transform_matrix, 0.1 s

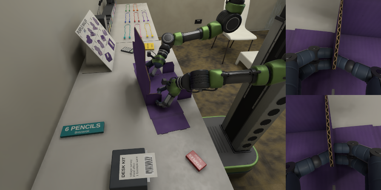R 594 -115 14, 69 11 -72, 16 -99 0, 0, tips 0 -7 127, 12 7 129, -12 7 131. L 553 123 13, 69 12 -72, 17 -99 0, 0, tips 0 7 127, 12 -7 129, -12 -8 130. Base. Camera 638 659 571, -2 -73 -68, -100 6 -3
right matrix: 0.708 0.160 0.688 0.594 0.118 -0.987 0.109 -0.115 0.696 0.004 -0.718 0.014; gripper: 0.000; thumb: 0.000 -0.007 0.127; index: 0.012 0.007 0.129; middle: -0.012 0.007 0.131
left matrix: 0.707 0.168 0.687 0.553 0.120 -0.986 0.118 0.123 0.697 -0.001 -0.717 0.013; gripper: 0.000; thumb: 0.000 0.007 0.127; index: 0.012 -0.007 0.129; middle: -0.012 -0.008 0.130
base: 0.000 0.000 0.000

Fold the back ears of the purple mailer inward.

right matrix: 0.713 0.164 0.682 0.587 0.118 -0.987 0.113 -0.115 0.691 0.000 -0.723 0.013; thumb: 0.000 0.004 0.120; index: 0.012 -0.005 0.122; middle: -0.012 -0.009 0.118
left matrix: 0.712 0.166 0.683 0.547 0.121 -0.986 0.113 0.122 0.692 0.002 -0.722 0.013; thumb: 0.000 -0.006 0.118; index: 0.012 0.004 0.123; middle: -0.012 0.007 0.119
base: -0.040 -0.003 0.007
